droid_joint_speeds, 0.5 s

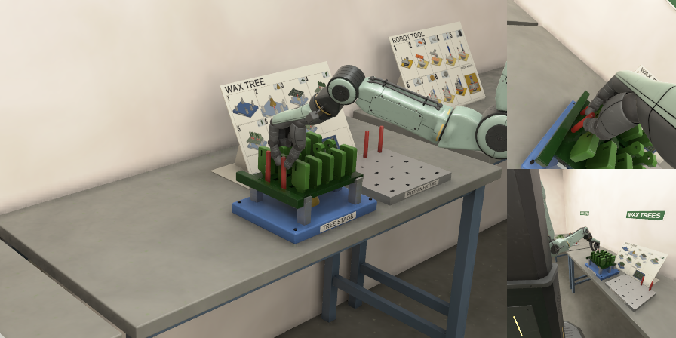R joints 38 3 103 -15 -64 21, 491 -360 154, 6 -10 -99, 54 -84 12, 0, tips 19 46 148, 24 70 150, 8 54 77, -13 51 68. Torso joints 824. Base. Camera 1071 1332 863, -26 -89 -38, -96 28 2

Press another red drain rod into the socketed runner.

[0.00, 0.00, -0.05, -0.01, 0.05, 0.02, 1.00, 0.001, 0.004, -0.002, 0.000, 0.000, 0.000, 0.000, 0.000, 0.000, 0.000, 0.001, -0.003, -0.001, 0.000, 0.000, 0.000]
